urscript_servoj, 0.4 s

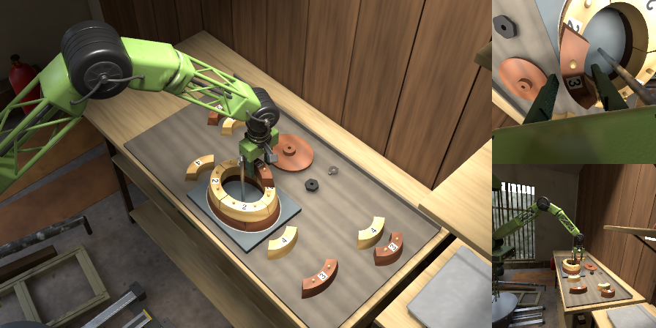R joints 11 50 85 0 46 72, 962 -174 129, 0 0 -100, -99 -13 0, 58. Torso joints 706. Base. Camera 378 -1012 1372, 35 54 -77, 83 -56 -2
servoj([0.1913, 0.8657, 1.4771, 0.0052, 0.7960, 1.2482])
rq_move(112)
set_torso([0.706])
set_base([0.000, 0.000, 0.0000])

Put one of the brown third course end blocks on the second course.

servoj([0.1800, 0.8503, 1.4086, 0.0055, 0.8802, 1.0594])
set_base([0.000, 0.000, -0.0004])
